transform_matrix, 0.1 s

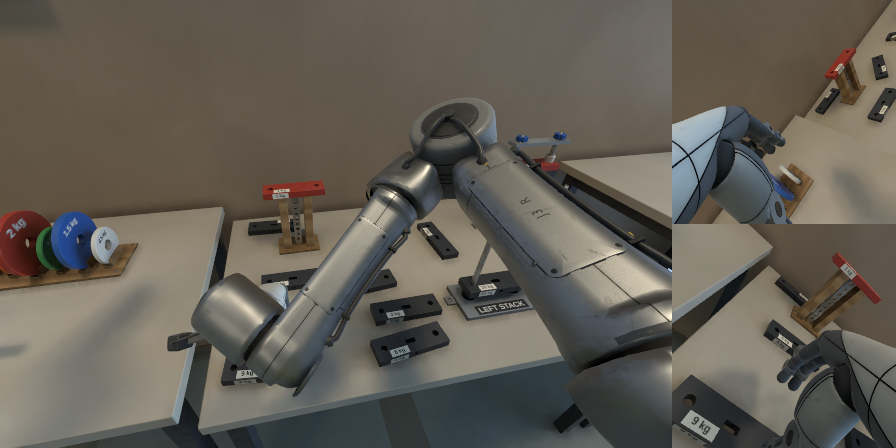R 471 42 89, 0 -9 -100, 99 -11 1, 62, tips 12 12 134, 25 90 135, 7 90 136, -11 44 71. L 533 421 428, 0 0 -100, -91 42 0, 104, tips 9 10 133, 25 -112 135, 7 -113 135, -11 -113 131. Base. Head -11 36. Camera 141 -14 569, 79 -15 -59, -19 -98 0
right matrix: 0.109 0.994 0.000 0.471 0.990 -0.108 -0.091 0.042 -0.090 0.010 -0.996 0.089; gripper: 0.062; thumb: 0.012 0.012 0.134; index: 0.025 0.090 0.135; middle: 0.007 0.090 0.136; ring: -0.011 0.044 0.071
left matrix: -0.424 -0.906 0.001 0.533 -0.906 0.424 -0.004 0.421 0.003 -0.002 -1.000 0.428; gripper: 0.104; thumb: 0.009 0.010 0.133; index: 0.025 -0.112 0.135; middle: 0.007 -0.113 0.135; ring: -0.011 -0.113 0.131
base: 0.000 0.000 0.000
head: -0.191 0.625

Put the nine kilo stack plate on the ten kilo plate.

right matrix: 0.108 0.994 -0.006 0.456 0.990 -0.108 -0.089 0.064 -0.089 0.004 -0.996 0.074; thumb: 0.013 0.012 0.134; index: 0.025 0.091 0.136
left matrix: -0.424 -0.906 0.001 0.532 -0.906 0.424 -0.004 0.421 0.003 -0.003 -1.000 0.428
